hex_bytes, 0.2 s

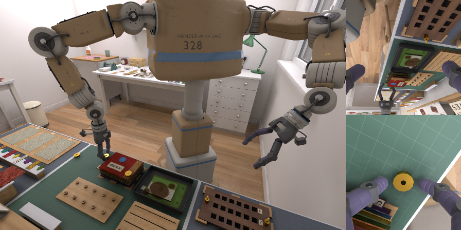R -312 539 594, 0 100 1, -4 -1 100, 36, tips 0 -27 146, 0 26 146. L 267 365 418, -57 82 5, -9 0 -100, 95, tips 0 56 146, 0 -55 147. Base. Camera 560, 1 48 88, 100 -1 0

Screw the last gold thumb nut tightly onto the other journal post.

8017FF834800800800B5B8008008008008008008008008008008008003F0800800800800800800800800800
